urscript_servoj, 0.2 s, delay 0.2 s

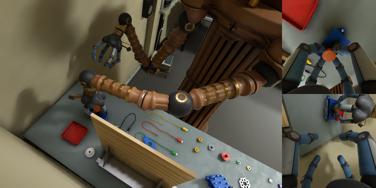R joints 43 16 3 140 50 -115 14, 553 -445 210, 76 23 -61, 64 -45 62, 90, tips 0 -55 179, 55 0 179, 0 55 179, -55 0 179. L joints -13 85 -91 50 87 -86 170, 730 -252 85, 0 0 -100, 28 -96 -1, 37, tips 0 29 179, 28 -1 178, -1 -28 179, -29 -1 179. Torso joints 284. Base. Camera 883 231 965, -41 -39 -83, -77 63 9
servoj([0.7520, 0.2840, 0.0609, 2.4460, 0.8770, -2.0132, 0.2478]) # right
rq_move(137) # right
set_thumb([0.000, -0.055, 0.179]) # right
set_index([0.055, 0.000, 0.179]) # right
set_middle([0.000, 0.055, 0.179]) # right
set_ring([-0.055, 0.000, 0.179]) # right
servoj([-0.2311, 1.4822, -1.5849, 0.8708, 1.5103, -1.5051, 2.9626]) # left
rq_move(206) # left
set_thumb([0.000, 0.029, 0.179]) # left
set_index([0.028, -0.001, 0.178]) # left
set_middle([-0.001, -0.028, 0.179]) # left
set_ring([-0.029, -0.001, 0.179]) # left
set_torso([0.284])
set_base([0.000, 0.000, 0.0000])

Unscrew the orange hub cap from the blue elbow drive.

servoj([0.7549, 0.2808, 0.0577, 2.4462, 0.8766, -2.0104, 0.2459]) # right
servoj([-0.2275, 1.4947, -1.6166, 0.8775, 1.5424, -1.4838, 2.5310]) # left
rq_move(194) # left
set_thumb([0.000, 0.034, 0.178]) # left
set_index([0.034, 0.000, 0.177]) # left
set_middle([0.000, -0.035, 0.178]) # left
set_ring([-0.034, -0.001, 0.178]) # left
set_torso([0.286])
set_base([0.000, 0.000, -0.0004])
